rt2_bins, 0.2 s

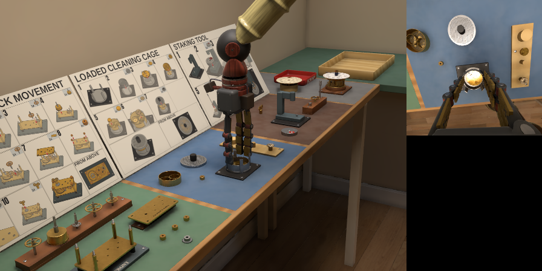R 703 144 50, 0 0 -100, -31 -95 0, 54. Base. Camera 367 1272 562, 33 -87 -37, -94 -33 -5

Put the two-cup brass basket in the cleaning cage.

0 128 128 136 128 128 128 152 128 128 128
